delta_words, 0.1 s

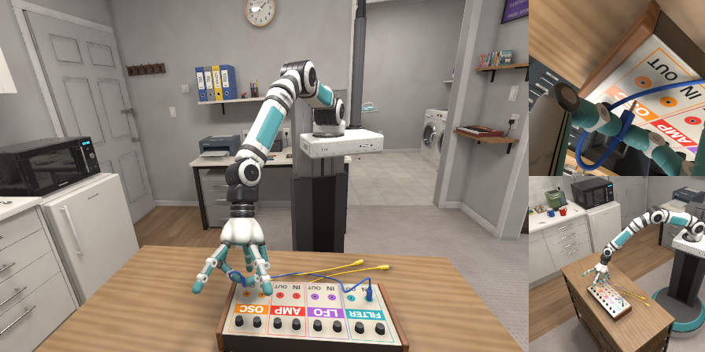R -81 409 449, -6 87 -49, 93 -13 -35, 77, tips 0 -7 129, 112 -36 129, 5 14 134, -69 95 130, -110 -36 130. Base. Camera 505, -2 33 95, 100 7 0

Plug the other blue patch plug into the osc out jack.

R down 12 away 3 tipaway 1 close 15t500510491i500500500m495483487r500500500l498499498 B500500500
